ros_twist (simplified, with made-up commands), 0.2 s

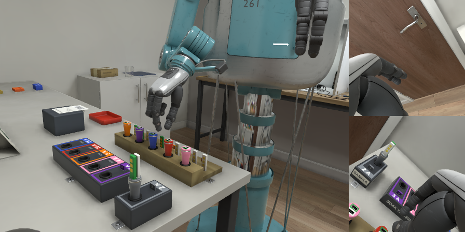R 411 -175 118, 8 -3 -100, 91 -40 8, 4, tips 15 33 124, 16 60 125, 6 44 74. L 464 92 310, 0 0 -100, -100 0 0, 96, tips 15 12 123, 21 -106 124, 4 -106 125. Base. Camera 947 70 313, -89 -36 -28, -39 92 4

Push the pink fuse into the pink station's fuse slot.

right_twist: {linear: {x: -0.197, y: 0.082, z: -0.027}, angular: {x: -0.02, y: -0.01, z: 0.07}}
right_gripper: {position: 0.004}
right_thumb: {thumb_x: 0.000, thumb_y: 0.000, thumb_z: 0.000}
right_index: {index_x: 0.000, index_y: 0.000, index_z: 0.000}
right_middle: {middle_x: 0.000, middle_y: 0.000, middle_z: 0.000}
left_twist: {linear: {x: 0.000, y: 0.000, z: 0.000}, angular: {x: 0.00, y: 0.00, z: 0.00}}
left_gripper: {position: 0.096}
left_thumb: {thumb_x: 0.000, thumb_y: 0.000, thumb_z: 0.000}
left_index: {index_x: 0.000, index_y: 0.000, index_z: 0.000}
left_middle: {middle_x: 0.000, middle_y: 0.000, middle_z: 0.000}
cmd_vel: {linear: {x: 0.000, y: 0.000}, angular: {z: 0.00}}
